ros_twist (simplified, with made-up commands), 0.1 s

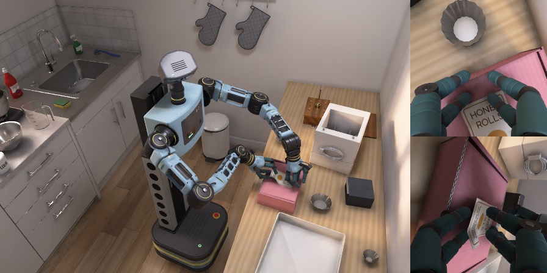R 492 70 115, 68 36 -64, 57 30 77, 20, tips 19 -18 131, 19 18 131, -19 18 131, -19 -20 132. L 621 66 102, 27 -10 -96, -38 -92 -1, 22, tips 18 19 132, 19 -19 131, -19 -19 131, -19 20 131. Base. Camera 757 -1020 1306, -38 66 -65, 89 44 -7

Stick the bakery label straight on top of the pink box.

right_twist: {linear: {x: 0.000, y: 0.000, z: 0.000}, angular: {x: 0.01, y: -0.02, z: 0.04}}
right_gripper: {position: 0.021}
right_thumb: {thumb_x: 0.000, thumb_y: 0.000, thumb_z: 0.000}
right_index: {index_x: 0.000, index_y: 0.000, index_z: 0.000}
right_middle: {middle_x: 0.000, middle_y: 0.000, middle_z: 0.000}
right_ring: {ring_x: 0.000, ring_y: 0.000, ring_z: 0.000}
left_twist: {linear: {x: 0.000, y: 0.000, z: 0.000}, angular: {x: 0.00, y: 0.00, z: 0.00}}
left_gripper: {position: 0.022}
left_thumb: {thumb_x: 0.000, thumb_y: 0.000, thumb_z: 0.000}
left_index: {index_x: 0.000, index_y: 0.000, index_z: 0.000}
left_middle: {middle_x: 0.000, middle_y: 0.000, middle_z: 0.000}
left_ring: {ring_x: 0.000, ring_y: -0.011, ring_z: 0.006}
cmd_vel: {linear: {x: 0.000, y: 0.000}, angular: {z: 0.00}}
